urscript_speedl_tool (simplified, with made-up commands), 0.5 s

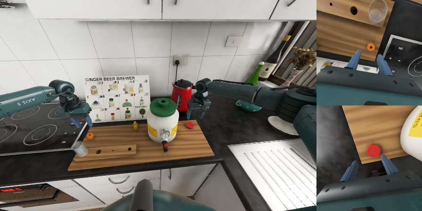R 221 444 467, 0 100 1, -99 0 -11, 69. L -378 409 370, 1 100 -1, -100 1 -10, 48. Base. Camera 533, 0 61 79, 100 0 0

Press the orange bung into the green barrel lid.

right: speedl(in_tool([0.000, 0.000, 0.000, 0.00, 0.00, 0.00]), a=5)
right: rq_move(96)
left: speedl(in_tool([-0.001, 0.012, 0.035, 0.00, 0.00, 0.00]), a=5)
left: rq_move(144)
set_base([0.000, 0.000, 0.000])
